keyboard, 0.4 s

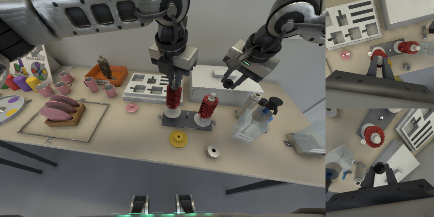R 229 248 327, 1 95 31, -71 -21 67, 29. L 39 233 306, 14 97 21, 83 0 -56, 14. Base. Head -1 50. Camera 434, 0 76 64, 100 0 0

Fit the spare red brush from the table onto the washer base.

R> x14 L> d1 f4 w1 e1 x14
